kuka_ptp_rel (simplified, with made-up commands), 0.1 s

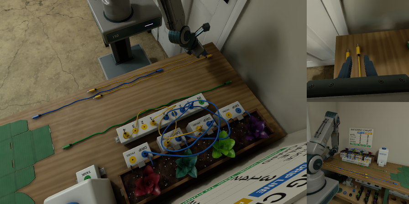R joints -5 37 15 120 80 33 35, 478 287 66, 4 70 -72, 100 -4 2, 28. Torso joints 458. Camera 891 -186 714, -37 18 -91, 43 90 0

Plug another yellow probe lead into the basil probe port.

PTP_REL {A1 0.06, A2 0.71, A3 0.14, A4 -0.12, A5 0.69, A6 -0.23, A7 -0.98}
